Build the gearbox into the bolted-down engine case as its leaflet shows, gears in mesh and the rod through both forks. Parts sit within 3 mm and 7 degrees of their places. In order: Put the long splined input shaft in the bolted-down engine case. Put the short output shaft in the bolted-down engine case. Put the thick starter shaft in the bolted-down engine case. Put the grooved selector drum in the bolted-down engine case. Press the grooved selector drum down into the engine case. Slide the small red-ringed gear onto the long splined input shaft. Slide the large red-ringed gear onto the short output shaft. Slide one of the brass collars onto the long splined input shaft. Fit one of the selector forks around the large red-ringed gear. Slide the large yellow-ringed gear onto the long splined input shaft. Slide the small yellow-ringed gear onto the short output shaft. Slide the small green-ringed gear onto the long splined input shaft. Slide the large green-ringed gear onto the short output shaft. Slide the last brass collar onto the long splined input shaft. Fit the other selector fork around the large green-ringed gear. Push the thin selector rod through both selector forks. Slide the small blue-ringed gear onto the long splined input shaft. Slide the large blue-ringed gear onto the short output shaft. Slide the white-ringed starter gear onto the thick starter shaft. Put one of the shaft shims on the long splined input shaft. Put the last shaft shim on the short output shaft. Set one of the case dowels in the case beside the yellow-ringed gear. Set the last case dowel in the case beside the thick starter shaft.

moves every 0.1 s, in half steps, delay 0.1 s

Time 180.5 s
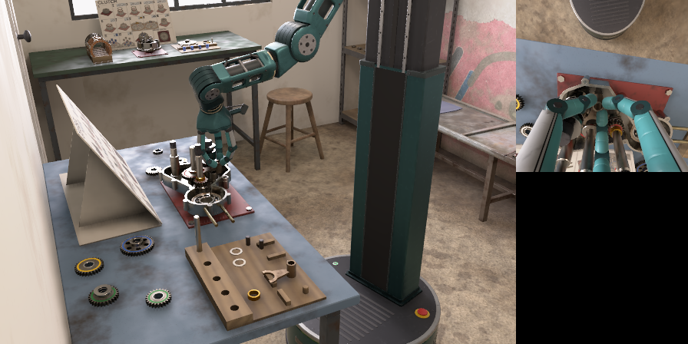C525 R469641570507600501503501400013t500482652i509505649m485509652e521567584

Rt500502499i503502501m503499499
Ri502501501m502499499
Rm503499499
Rt500504499i499500500m505498498
Rt500502499m502499499
R500502500t500499500i500500499m500500501
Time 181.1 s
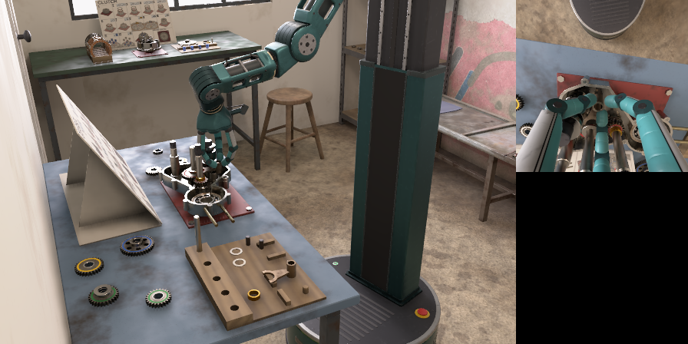C525 R469641570507600501503501400016t500482652i512507651m485509652e521567584

Ri501501500m499501500
R500502500t500498500i502501500m498501500
Rt500498500i503502501
Rt500497500i503502500m497501500
Ri504503501
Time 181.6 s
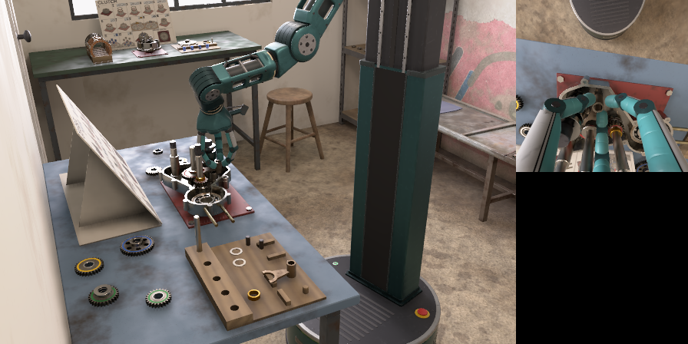C525 R469641570507600501504501400021t500479652i513508651m483510652e521567584

Ri505503501m498501500
hold
Ri503502501
hold
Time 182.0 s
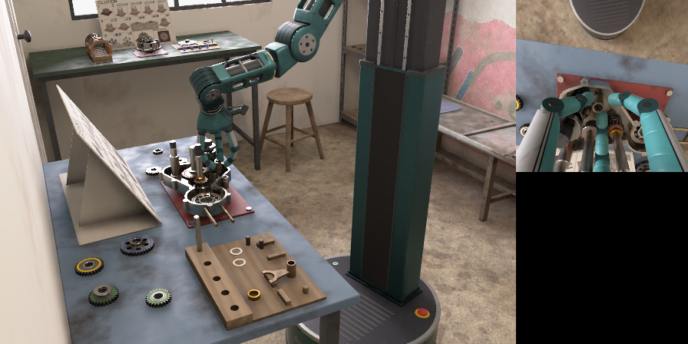C525 R469641570507600501504501400027t500477652i518510651m481511652e521567584

hold
R500494500m499500500
R502486498
R503480495500496500500
R507476495500490502500
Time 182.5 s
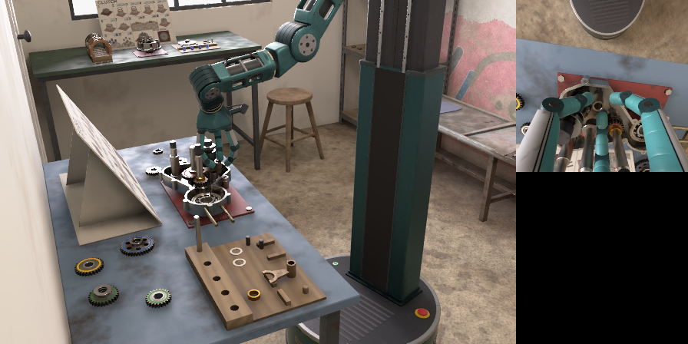C525 R469641570507600501504500400029t500477652i519511652m480511652e521568584

R509478494499482504500
R515482495499472504500
R515486495499466504500
R515490495499464504500
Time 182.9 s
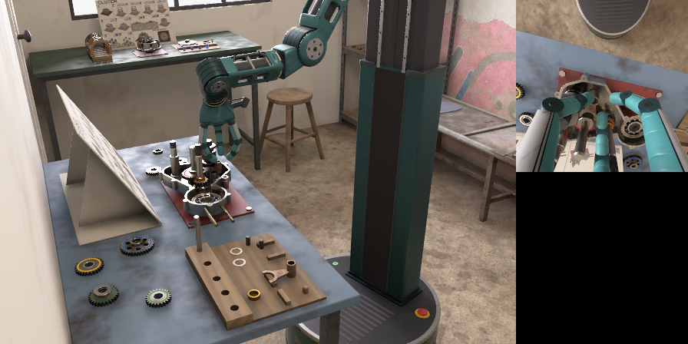C525 R471636568504600501516500401029t500477652i519511652m480512652e527571585

R513492495499464504500
R513494495499464504500
R511496496499464504500
R509498496498462502500
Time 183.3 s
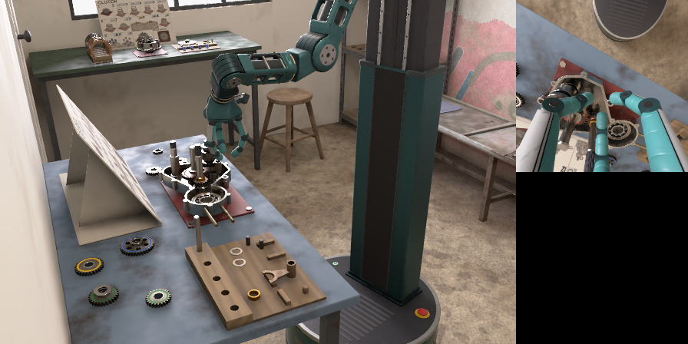C525 R474634567501600501541500409029t500477652i520511652m480512652e534576588

R506500497500462500500
R506500497500464500500
R506502497500464500500
R504502497498464500500
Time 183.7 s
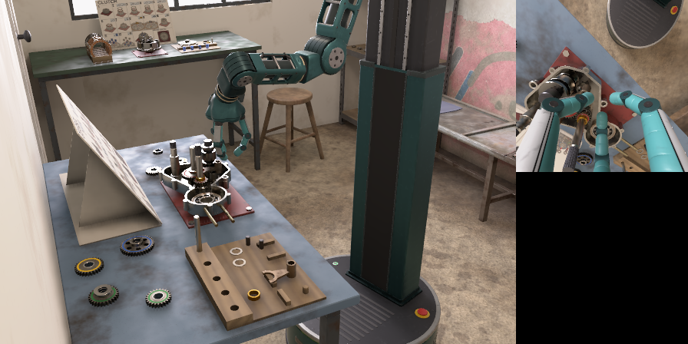C525 R475634567500600501563500423029t500477652i520511652m480512652e540578591

R504502497498464500500
R504502499500464502500
R506502499500462500500
R506502497500462500500
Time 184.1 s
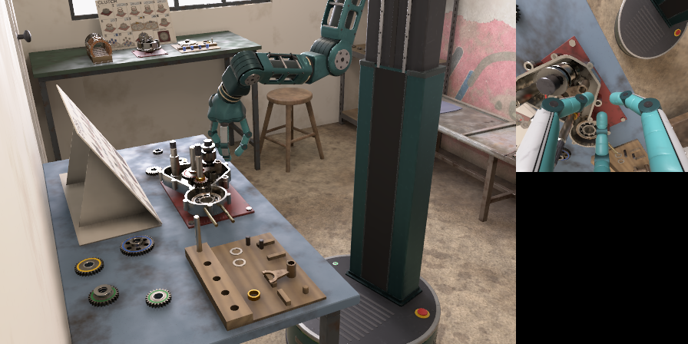C525 R476634566500600501581500442029t500477652i520511652m480512652e544580594

R504502497500464500500
R504502497498464500500
R504502497498464500500
R506502499500464500500
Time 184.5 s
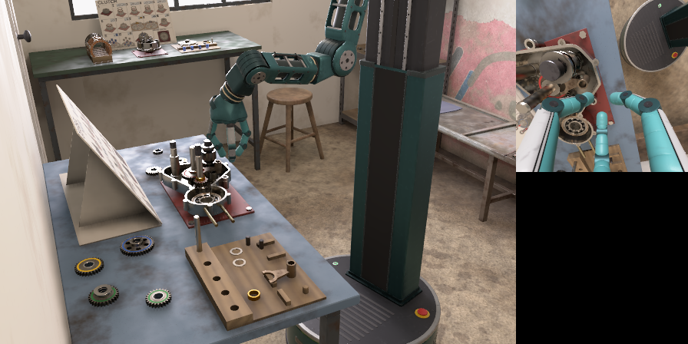C525 R477634566500600500594500466029t500477652i520511652m480512652e547581597

R504500497500468500500
R504502499500478500500
R502502500498488500500
R500500500498494500500
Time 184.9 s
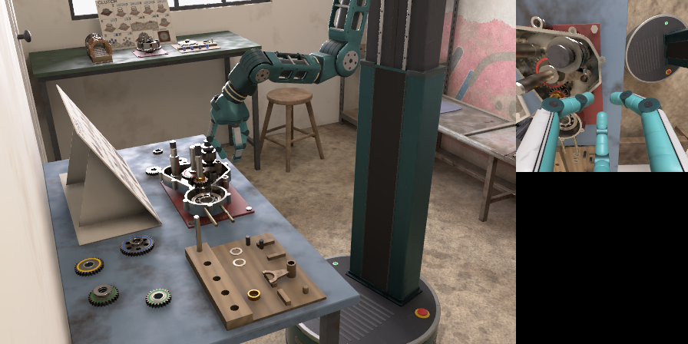C525 R478635565500600501599500487029t500477652i520511652m480512652e550582599

R500500500
hold
hold
hold
R485498505505500503500t500502499i499499499m502499499
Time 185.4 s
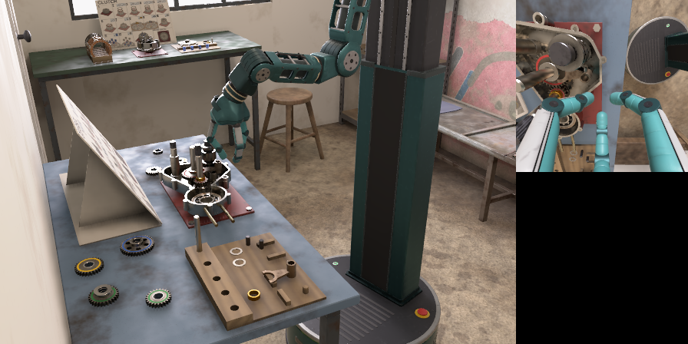C525 R478635565500600500599500490029t500477652i520511652m480512652e550582600

R469498510507502507500t500505498i494497498m507496497
R458498514510502508500t500501500i499499500m502499500
R458504516510502508500t500504499i495497498m505497498
R468516516t500498501i502501501m497501501
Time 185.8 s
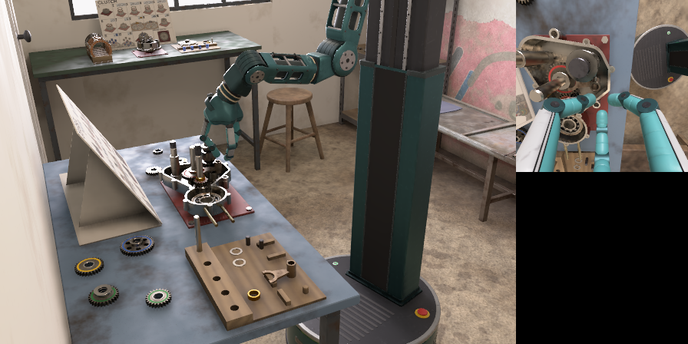C525 R472635568496600505599505489022t500480652i517510651m484510651e548581598

R480526512503500504500
R491528508i503502502m497502502
R497524505
R500520502
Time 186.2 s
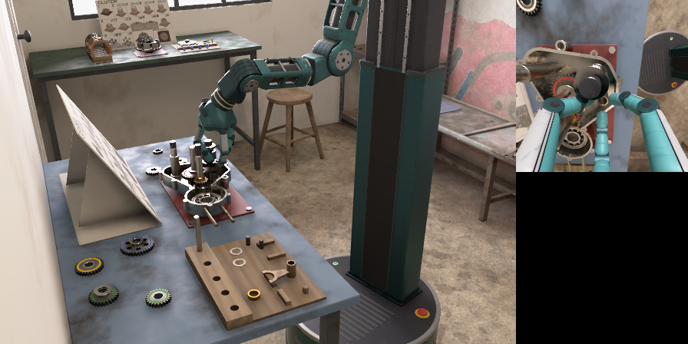C525 R468639570494600507599507489025t500479652i518510652m482510652e545581597

R500516502
hold
hold
R500500500
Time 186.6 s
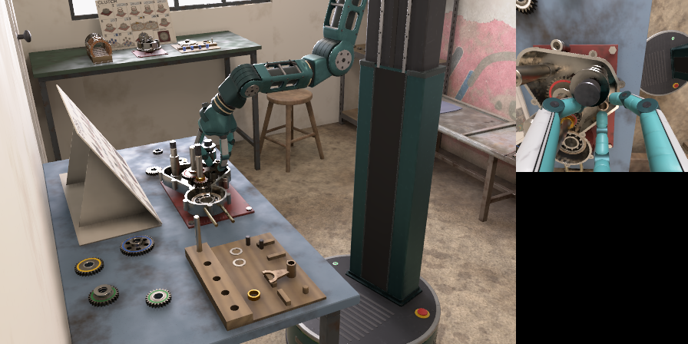C525 R468642570494600507599507489026t500478652i518511652m481511653e545581598

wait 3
Rt500504500i496498500m505497500
hold
Rt500505500i496497500m505497500
Rt500504500i495497500m505497500
Rt500504500i498499500m505497500
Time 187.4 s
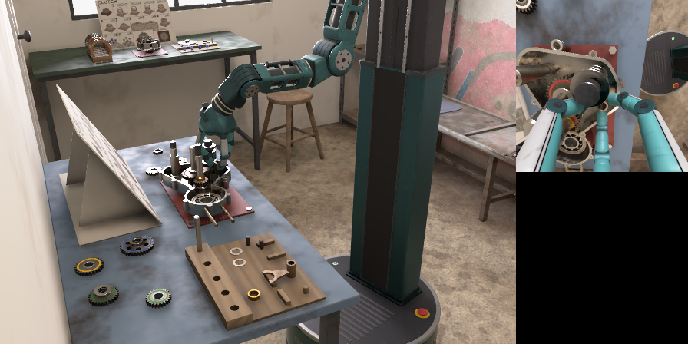C525 R468642570494600507599507489019t500482652i516509653m485509653e545581598

Rt500502499i496498498m504498498
Rt500506497i491495495m509495495
Rt500510495i486492492m513492491
Rt500511495i486492492
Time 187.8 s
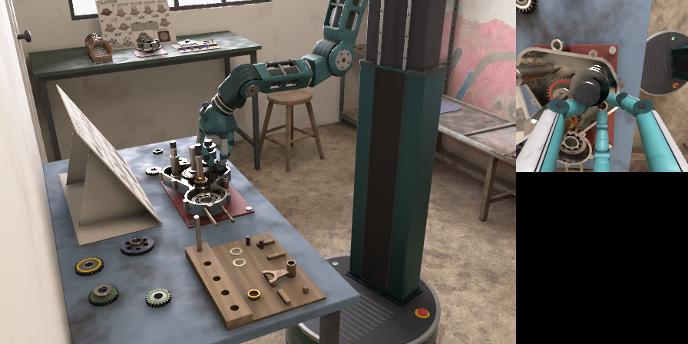C525 R468642570494600507599507489015t500484653i514508653m487507653e545581598

Rt500510495
hold
hold
R498500498500502500500
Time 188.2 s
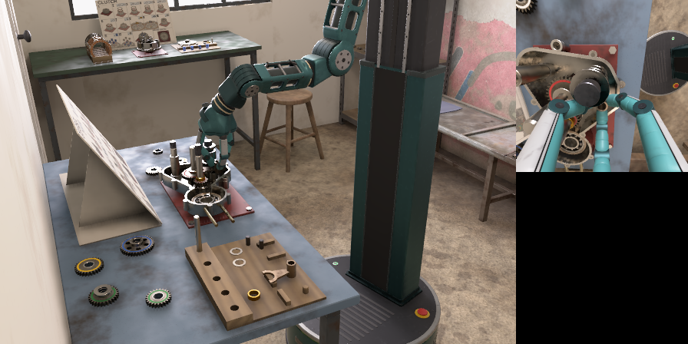C525 R468642570494600507599507489014t500484652i514508652m488507652e545581598

R495500497
R495498495500504500500
R493498495500506500500
R493498495500506500500
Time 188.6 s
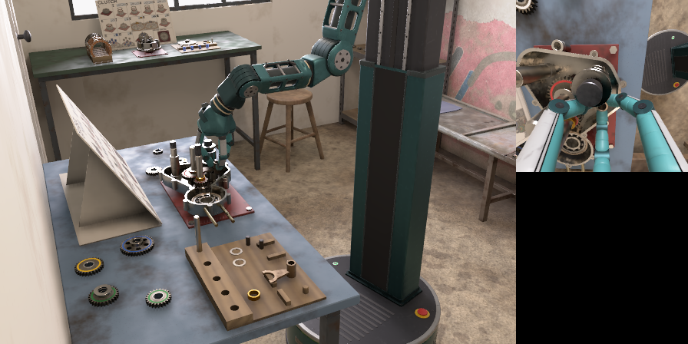C525 R467642570494600507599507487013t500484652i514508652m488507652e544581597

R493500495500506500500
R493500497500506500500
R494498499
R494498503
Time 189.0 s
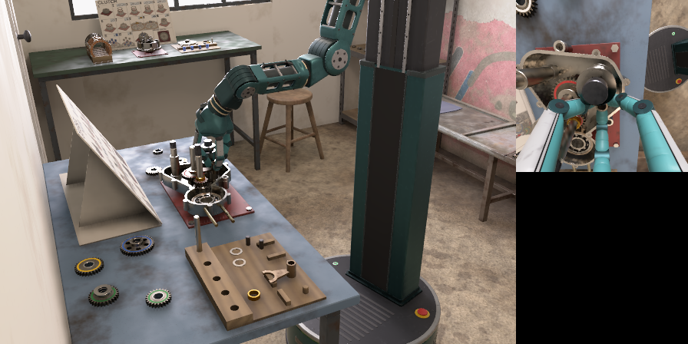C525 R466642569494600507598507484014t500484652i514508652m488507652e542580595

R497500505500496500500
R497500507500494500500
R498500509500492500500
R497500507500492500500
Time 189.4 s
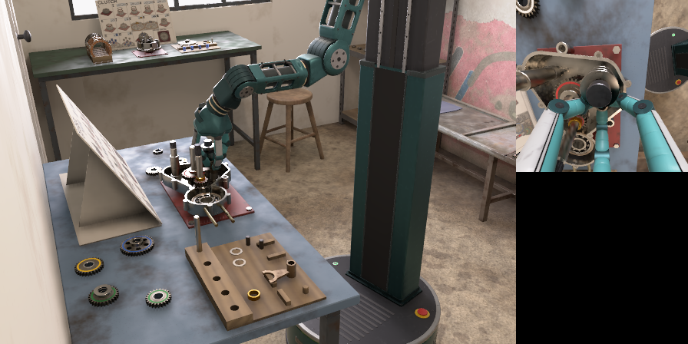C525 R465642569494600507599507485014t500484652i514508652m488507652e542580596

R499500506500492500500
hold
R500500502500496500500
hold
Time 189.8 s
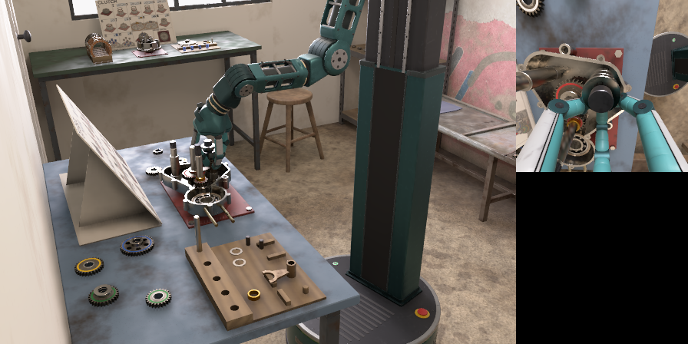C525 R464642570494600507599507490014t500484652i514508652m488507652e543580597

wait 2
Ri487491493
Ri487491493
Ri487491493
Ri487491492
Ri487491492m511493494
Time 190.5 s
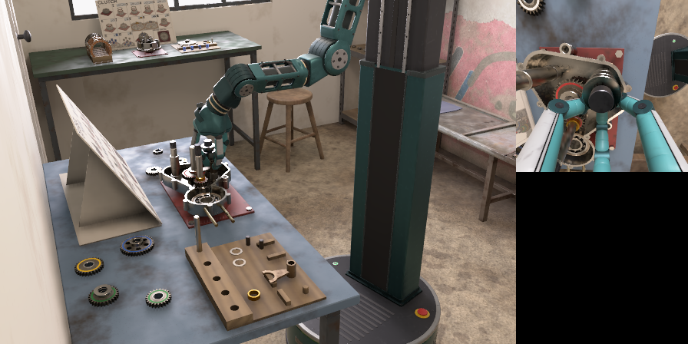C525 R464642570494600507599507491014t500484652i514508652m488507652e543580597

Rt500508496i490493494m509495495
Rt500503499i497498499m503498499
R498498502t500499500i501500500m499500500
Rt500499500i501501500
Rt500498500i501501500m499501500
R500500500t500498500i502501500m498501500
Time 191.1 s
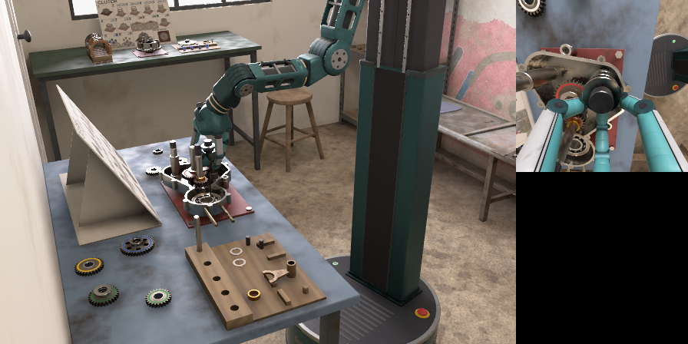C525 R464642571494600507599507491017t500482653i515509653m487508653e543580597

Rt500494500i505503500m494504500
Rt500489500i509505500m489506500
Rt500485500i513507500m486508500
Rt500483500i515509500m484509500
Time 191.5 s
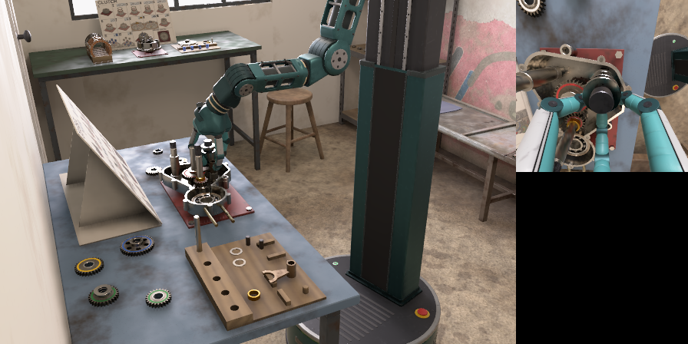C525 R464642571494600507599507491034t500473653i522513653m479512653e543580597

Rm488507500
hold
hold
hold
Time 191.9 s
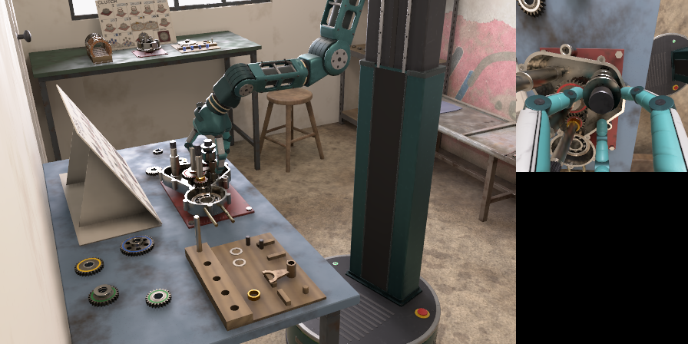C525 R464642571494600507599507491064t500459653i535520653m465520653e543580597

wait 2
R500498500
R502490500
R502480498
R502474498
R504468497
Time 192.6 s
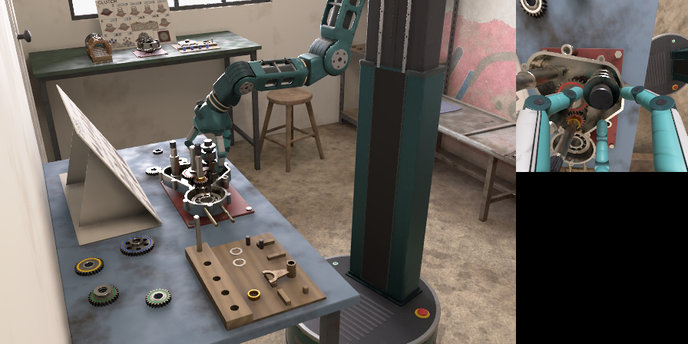C525 R464640570494600507599507491065t500459653i535520653m465520653e543580597

R511458492
R518448486498502498500
R524448477495504495500
R527456468490508492500
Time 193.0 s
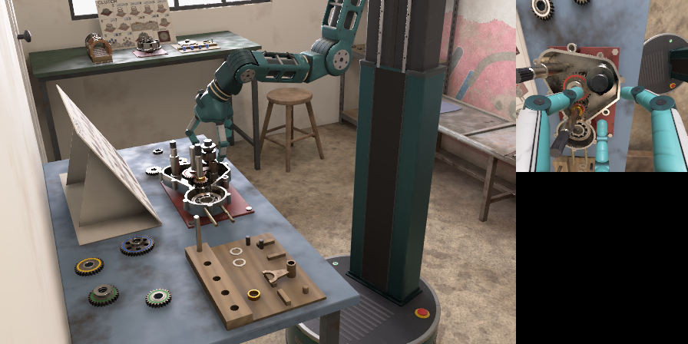C525 R466632569494600506599507491065t500459653i535520653m465520653e544580597

R523468469490508492500
R516480479493506493500
R508490490
hold
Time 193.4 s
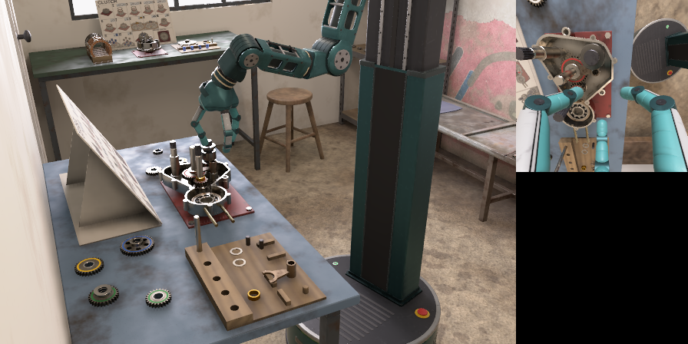C525 R471625563499600501599501486065t500459653i535520653m465520653e544580596

hold
hold
R500484500
R500466500
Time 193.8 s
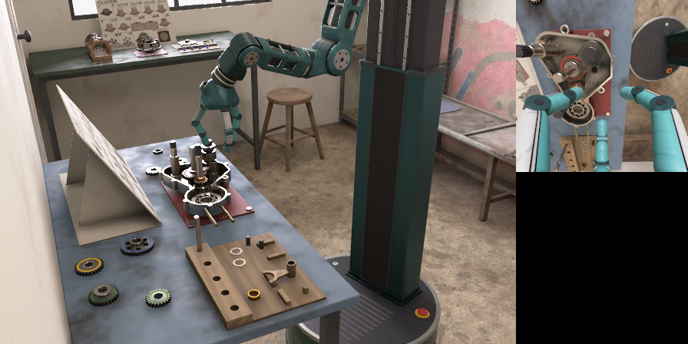C525 R472624563500600500599501485065t500459653i535520653m465520653e544580595

R498450500
R500446500
R500458500
R500480500
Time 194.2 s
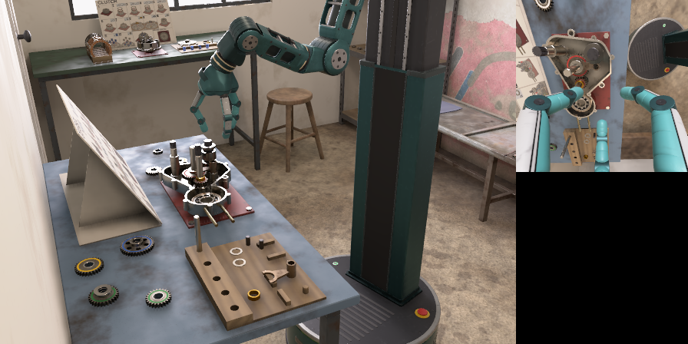C525 R472615563499600500599501485065t500459653i535520653m465520653e542579594

R500504500
R500518500
R500516500
hold
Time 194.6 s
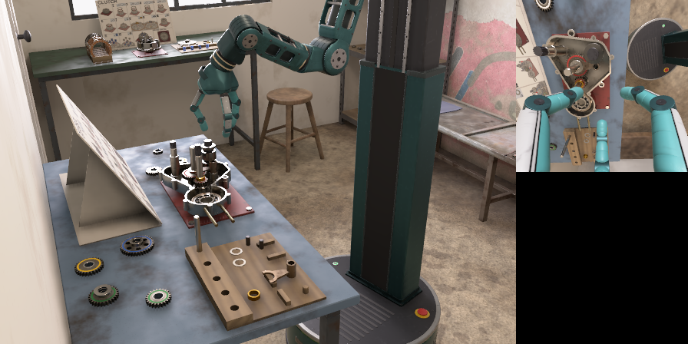C525 R472615563500600500599500485065t500459653i535520653m465520653e541579594

hold
B500500501
B503500507
B509500518
B516500532
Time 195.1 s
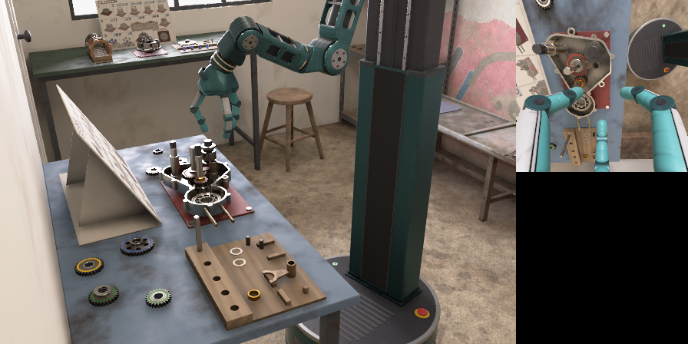C525 R472615562499600500599501486065t500459653i535520653m465520653e541579594

R499504494 B523501545
R499504492 B529501557
B533502565
B536502572
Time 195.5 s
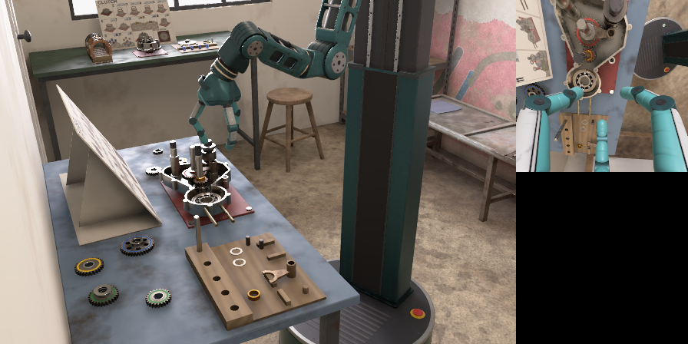C525 R474615540499600500600501500065t500459653i535520653m465520653e539579583

R502500498500498500500 B539503577
B540503579
B540503579
B539503577
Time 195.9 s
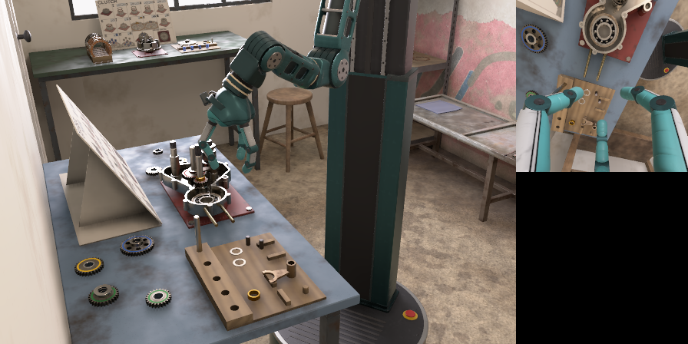C525 R484615507500600500597500523065t500459653i535520653m465520653e538579564

B537503572
R502498502 B533502564
B528502554
R501498504 B522501544
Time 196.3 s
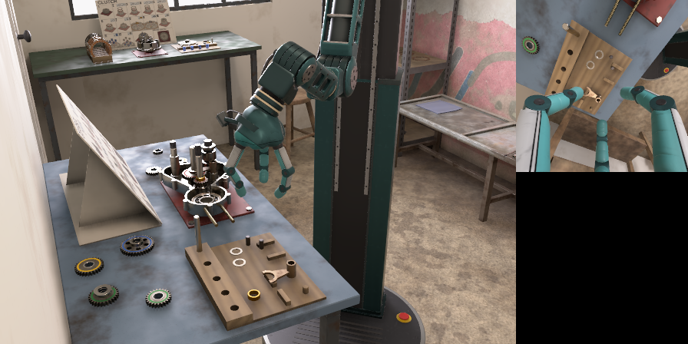C525 R497615481500600500592500540065t500459653i535520653m465520653e540579545

B516501532
R499498504 B510501518
R497498505 B505501505
R497498505500502500500 B504501491
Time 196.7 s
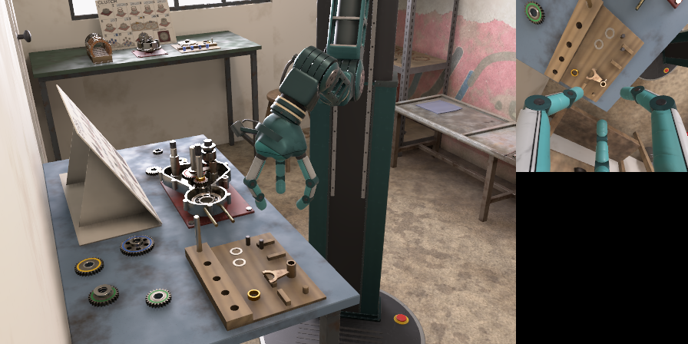C525 R506615469499600500587500549065t500459653i535520653m465520653e543579537

B509500476
R498500500 B516500462
B522500449
B526499438
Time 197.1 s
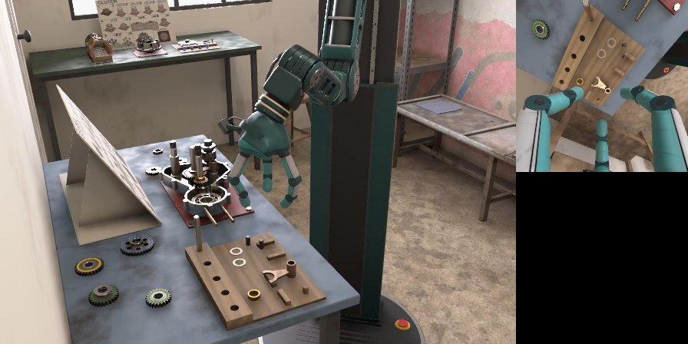C525 R497615469499600500591501542065t500459653i535520653m465520653e539579534

B530498427
R496500501 B533498421
B534498419
B534498418
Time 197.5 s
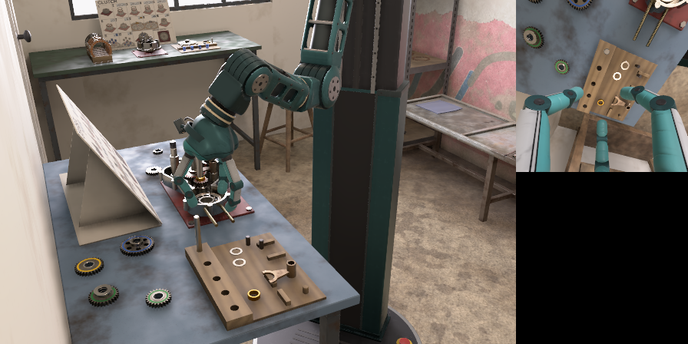C525 R472615471499600500597501523065t500459653i535520653m465520653e527579526

B533497419
R500500500 B531498424
B528498433
B524498444
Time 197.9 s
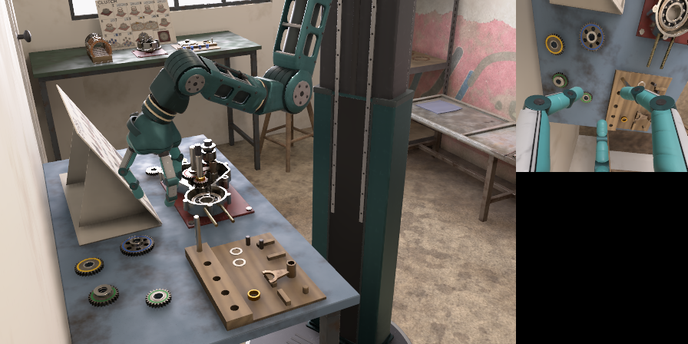C525 R445615479500600500600500502065t500459653i535520653m465520653e511579521

B519499455
R504498501 B513499471
B506499486
R506498499
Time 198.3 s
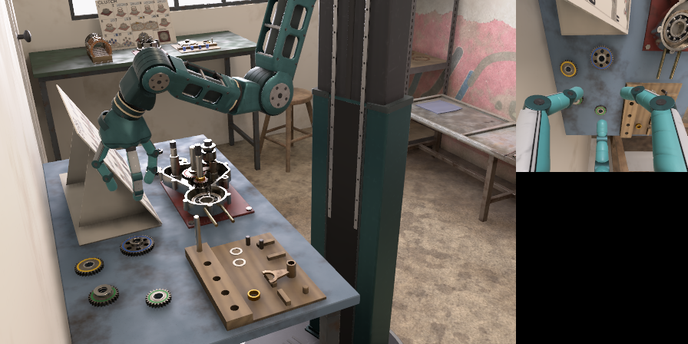C525 R432615486500600500600500490065t500459653i535520653m465520653e501579520

R504498499
hold
hold
hold
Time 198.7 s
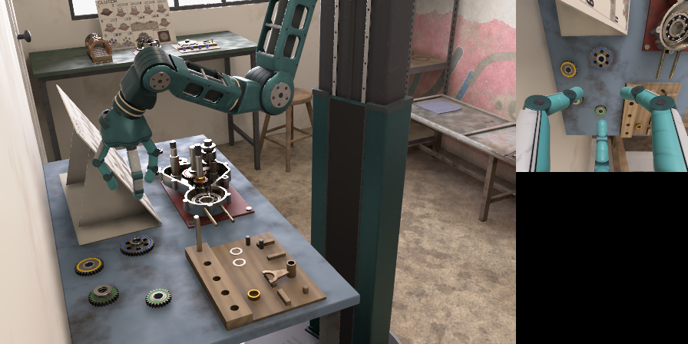C525 R433615486499600500599501490065t500459653i535520653m465520653e501579520

R491492494500502500500 B500500500
R479484488500506500500
R456488474500514500500
R434502462500520500500
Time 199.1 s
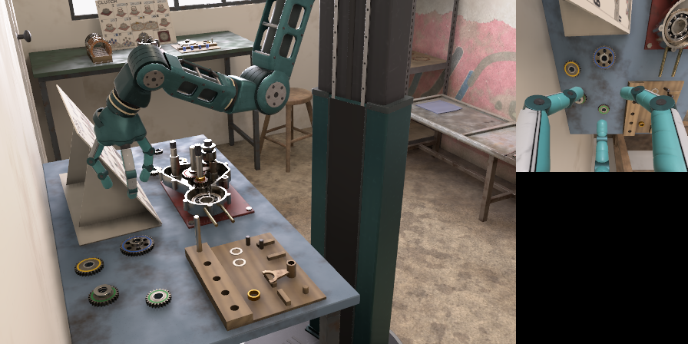C525 R430613484500600500599500487065t500459653i535520653m465520653e499578518

R418516453500522500500
R415526451500524500500
R431536460500520500500
R454542472498514500500
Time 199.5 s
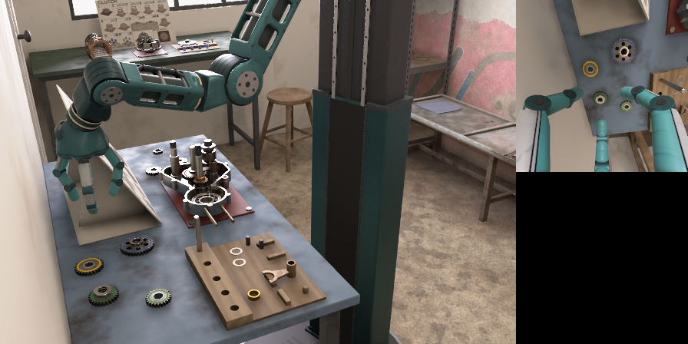C525 R414617474501600501596500471065t500459653i535520653m465520653e485570509

R477540486
R491530494498502502500
R498516498
hold
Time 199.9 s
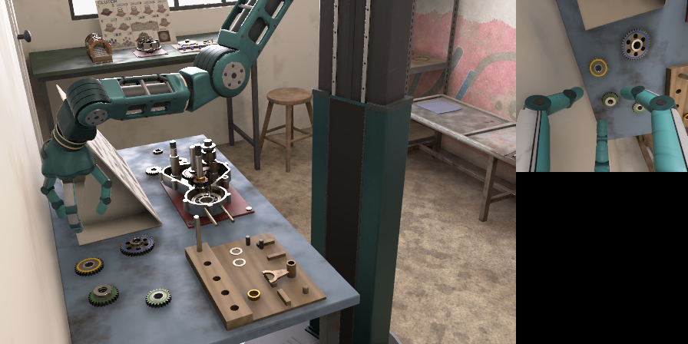C525 R409624472501600500594499467065t500459653i535520653m465520653e479564504

hold
hold
hold
R500508500e500508500
R500524500e500524498
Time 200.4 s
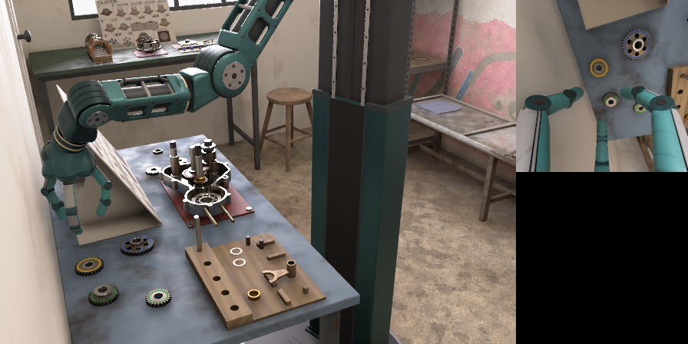C525 R409625472500600500594500467065t500459653i535520653m465520653e479564504

R500542500e500538498
R500552500e500544498
R500554500e500542498
R500546500e500540498
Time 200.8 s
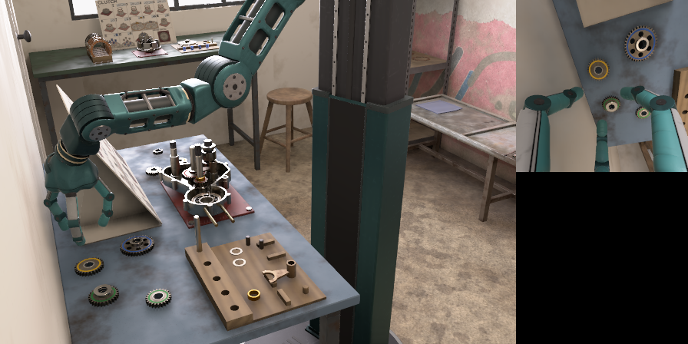C525 R409632472500600500594500467065t500459653i535520653m465520653e479571504

R500540500e500540500
R500538500e500542500
R500538500e500542500
R500532500e500542500
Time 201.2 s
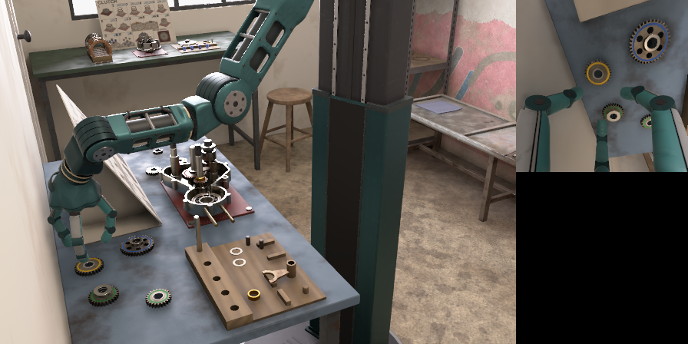C525 R409642472500600500594500467065t500459653i535520653m465520653e479579504

Re500530500
hold
hold
hold
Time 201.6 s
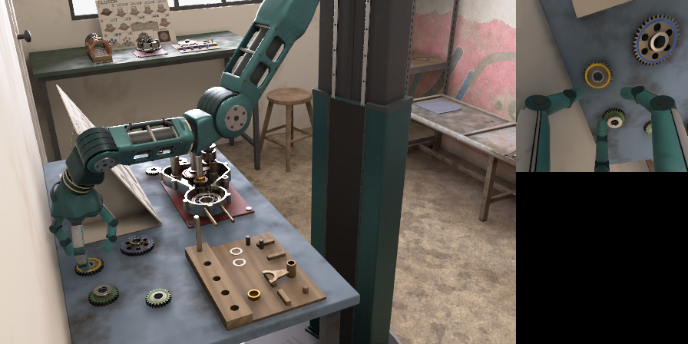C525 R409646471500600500594500467065t500459653i535520653m465520653e479585504

hold
R493502516
R487502529
R485500538
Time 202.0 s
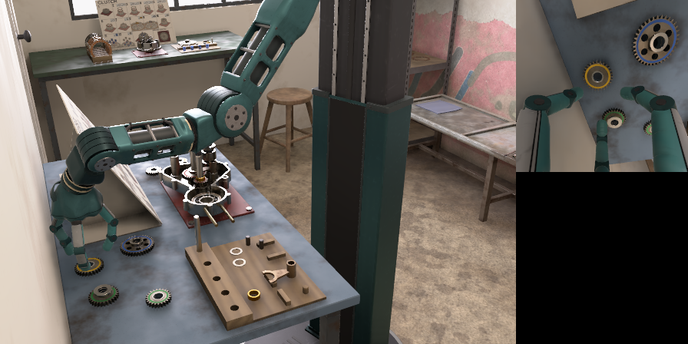C525 R408646472500600500594500467065t500459653i535520653m465520653e479585505

R486498533
R490500524
R494502513
hold
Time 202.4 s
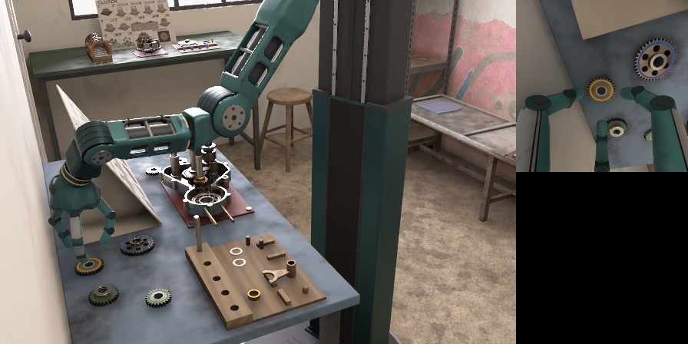C525 R406645479500600500594500467065t500459653i535520653m465520653e478586508

hold
hold
R500514500
R498530500
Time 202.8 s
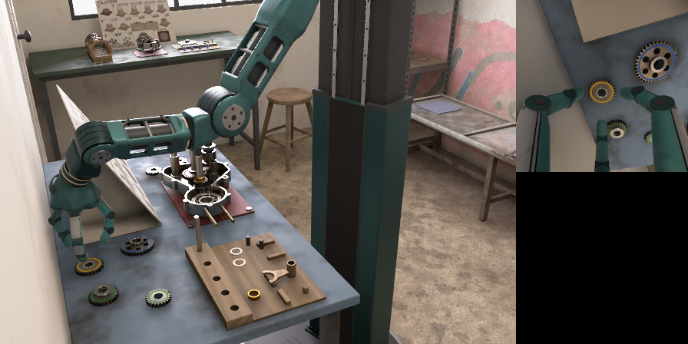C525 R405646480500600500594500467065t500459653i535520653m465520653e478586508

R498542500
R498544498
R500538498
R500526500500500502500
